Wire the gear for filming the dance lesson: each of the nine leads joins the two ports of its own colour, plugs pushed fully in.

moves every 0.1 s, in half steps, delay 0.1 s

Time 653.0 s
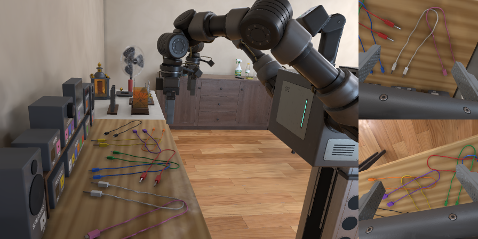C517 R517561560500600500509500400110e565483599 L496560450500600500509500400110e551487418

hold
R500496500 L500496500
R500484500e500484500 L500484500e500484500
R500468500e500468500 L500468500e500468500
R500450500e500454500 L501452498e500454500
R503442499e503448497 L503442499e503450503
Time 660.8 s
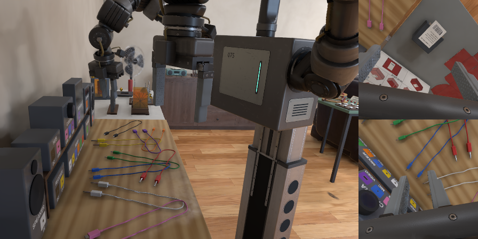C517 R439559488505597525598500482029e457464523 L507532363500600500566500424110e569455359

R497568447517438500500e501544393 L622500446500484500500e617510451
R498566450516438502500 L622498457500486500500
R499568452518438505500 L622498468501486498500
R497570452517438506500 L609498478499486497500
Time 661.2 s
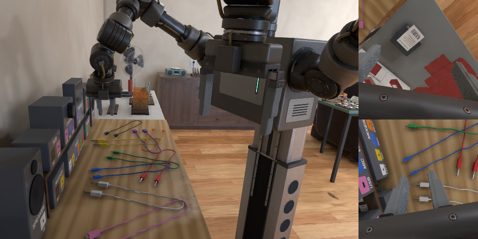C517 R439573477491593536597500524029e459472502 L531532354499600501573501431110e593458350

R496570449517438506500e516558414 L589500485499488497500
R497572447516438508500e518562421 L557500492
R497572447515438510500 L524500499501496498500
R497574447513440511500e521564433
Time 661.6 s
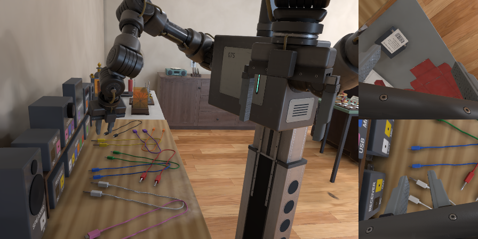C517 R438586467471588538579499561029e463484485 L543533352500600500577500436110e605462347

R499574448512438513500e519570441
R500578449509438514500e518572447
R501580447509438516500e515582454
R500582449506440517500e505592470
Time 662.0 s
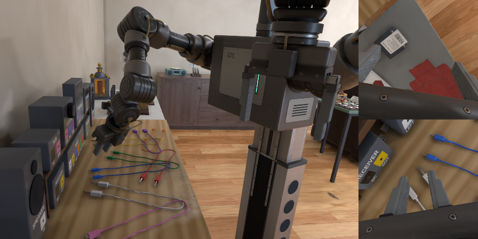C517 R438601457449581528548499588029e466498475 L543532352500600500577500436110e604461348

R502586449504442517500e501598481
R499584459503450514500e500594489
R499576470502462511500e500586496 Le502500501
R500550483499478508500e497560503
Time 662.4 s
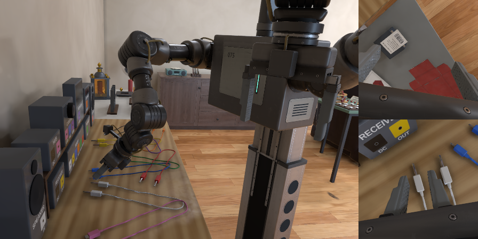C517 R438617448435575511516499599029e467516471 L543533352500600500577500436110e604461348

R501524492499490504500
hold
R499498502
hold
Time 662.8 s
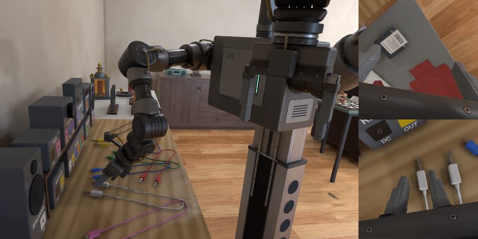C517 R439620447433574508512500599029e467520472 L543532352500600500577500436110e604461348

R497504503
R492518503e491524512
R490534505e486540518
R490542505e492546514 L500500500
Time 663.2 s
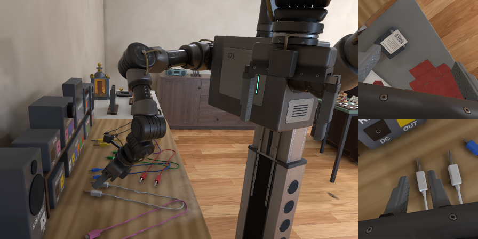C517 R438623448434574508512500599029e465524474 L543532352500600500577500436110e604461348

R492540503e500538506
R497532501e500532506
R500524500e500526506
Re498514506
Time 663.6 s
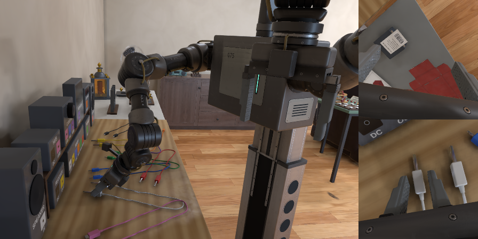C517 R437630448434574508512500599029e465531475 L543533352500600500577500436110e604461348

hold
hold
R500500500500500500470
hold
hold
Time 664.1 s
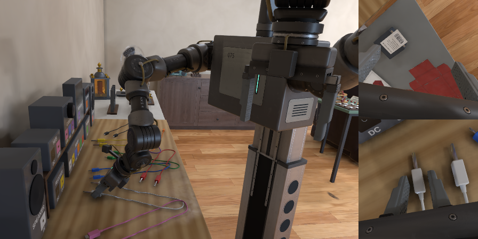C517 R436631448434574508512500599029e465531475 L543533352500600500577500436110e604461348

hold
hold
hold
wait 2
R505468498500498500500
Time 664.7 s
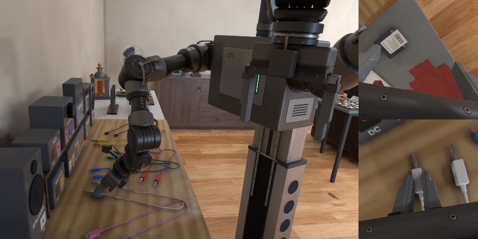C517 R437631448434574508512500599014e465531475 L543533352500600500577500436110e604461348

R509436487498496499500
R517414457496492500500
R523418423491486501500
R525438390487480501500
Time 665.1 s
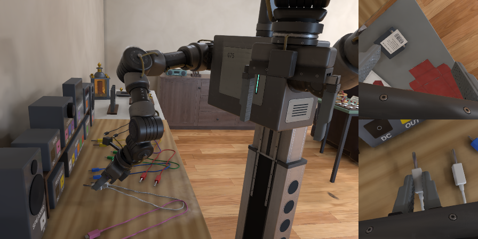C517 R439619443433574504508502600014e465521474 L543532352500600500577500436110e604461348

R519462372485476501500
R508488364485476501500e519516479
R496508366485476499500e508552495
R473530387485480499500e501580509
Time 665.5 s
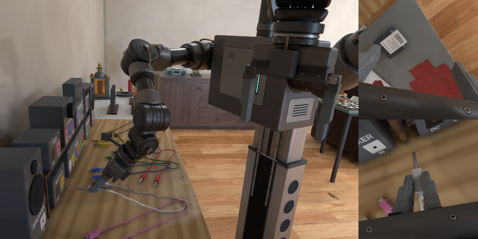C517 R442613419434574487493511599014e470522469 L543533352500600500577500436110e604461348

R452546413489484500500e502578511
R443548448493490502500e501566513
R450542474e502552511
R468526494497498501500
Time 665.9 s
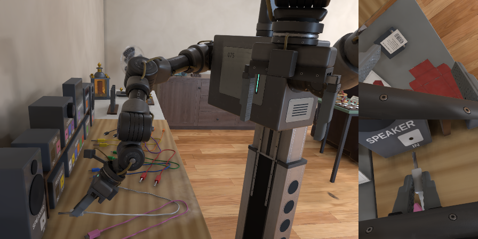C517 R434620403436573477484516597014e471535471 L543533352500600500577500436110e604461348

R485512501
hold
hold
hold
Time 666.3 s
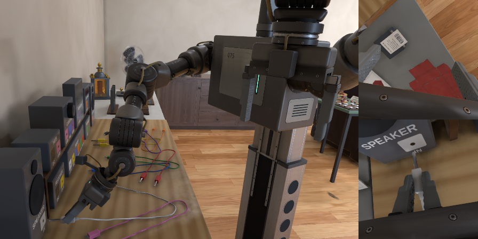C517 R431623403436573476484517597014e470537471 L543532352500600500577500436110e604461348

hold
R489502500
R481502499499502502500
R477502498
R484502496
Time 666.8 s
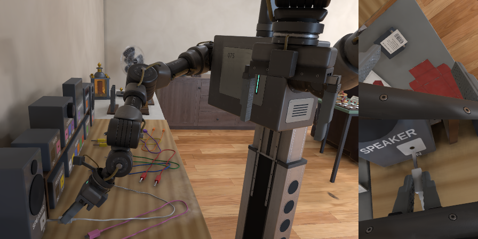C517 R428623402435573477484517597014e471538471 L543532352500600500577500436110e604461348

R484500496
R486498497
hold
R491500501
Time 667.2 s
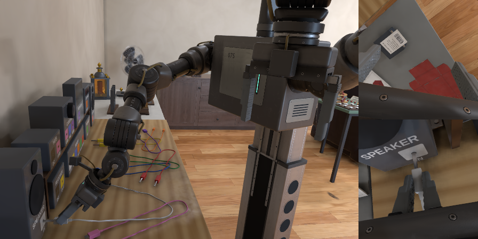C517 R426623402435572477484517597014e471538471 L543532352500600500577500436110e604461348

hold
hold
hold
R488500498
